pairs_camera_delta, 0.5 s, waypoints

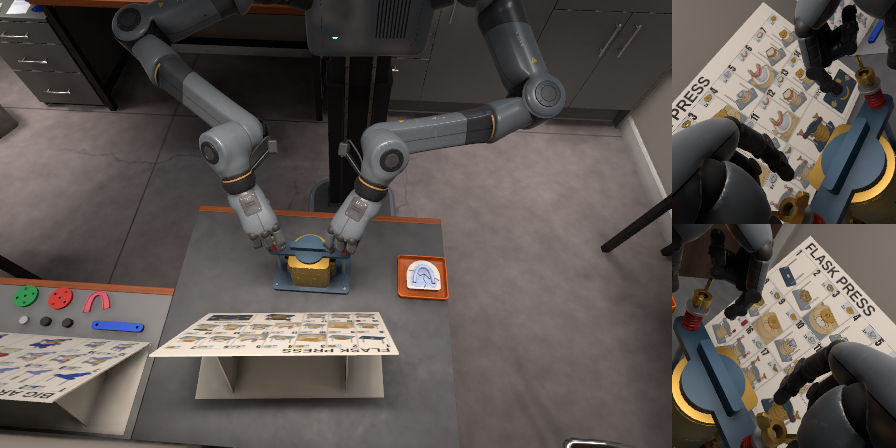R -143 26 826, 1 50 87, 44 77 -45, 31, tips 17 14 124, 26 79 125, 6 43 75, -13 40 66. L 17 34 821, -1 50 87, 55 -72 42, 32, tips 17 -13 124, 26 -79 125, 6 -44 75, -13 -40 67. Base. Camera 926, 0 -50 -86

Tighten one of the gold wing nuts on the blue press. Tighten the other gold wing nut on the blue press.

R: position x=-3 y=-3 z=-1 rotation rx=+0.0 ry=-0.4 rz=+0.5 grip=+1 thumb thumb_x=+0 thumb_y=+0 thumb_z=+0 index index_x=+0 index_y=+0 index_z=+0 middle middle_x=+0 middle_y=+0 middle_z=+0 ring ring_x=+0 ring_y=+0 ring_z=+1 | L: position x=+3 y=-3 z=-2 grip=+1 thumb thumb_x=+0 thumb_y=+1 thumb_z=+0 index index_x=+0 index_y=+0 index_z=+0 middle middle_x=+0 middle_y=+0 middle_z=+0 ring ring_x=+0 ring_y=+0 ring_z=-1 | base forward=+0 left=+0 turn_left=+0.0
